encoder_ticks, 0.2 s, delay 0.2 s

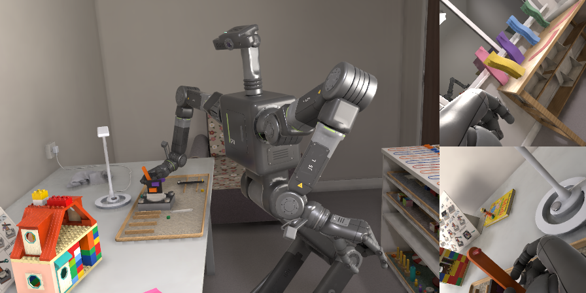R joints -39 101 -36 93 65 63 110, 308 -450 110, 39 91 -14, 85 -41 -31, 4, tips 19 32 107, 19 58 108, 6 45 62, -10 43 56, -22 41 51. L joints 8 119 -62 126 62 -89 158, 46 622 170, -37 25 -89, 52 -74 -42, 35, tips 15 -12 124, 15 -81 125, 7 -44 74, -10 -41 66, -22 -39 60. Torso joints 283. Base. Camera 665 1323 696, -35 -90 -24, -92 38 -7
1609,3200,1638,3110,2783,2767,3302,4,19,32,107,19,58,108,6,45,62,-10,43,56,-22,41,51,2137,3406,1340,3483,2759,1035,3843,35,15,-12,124,15,-81,125,7,-44,74,-10,-41,66,-22,-39,60,283,0,0,2048

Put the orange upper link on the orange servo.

1608,3188,1652,3101,2762,2769,3309,0,19,39,104,20,51,104,6,45,62,-10,44,55,-22,42,51,2137,3406,1340,3483,2759,1035,3844,35,15,-12,124,15,-81,125,6,-44,73,-10,-41,65,-21,-39,60,283,0,0,2048
